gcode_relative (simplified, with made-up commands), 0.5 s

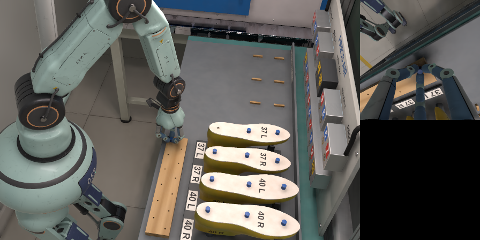R 297 185 46, 1 0 -100, 87 50 1, 9, tips 0 -12 147, 11 6 146, -11 7 147. Base. Camera 473 -718 1137, -11 67 -74, 99 16 0

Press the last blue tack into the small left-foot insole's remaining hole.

G91 G1 X6.1 Y0.2 Z41.9 A0.0 B0.0 C0.0 S0.0
M100 (thumb) 0.0 5.9 -3.4
M100 (index) -7.3 -4.1 -4.2
M100 (middle) 7.4 -3.2 -4.7
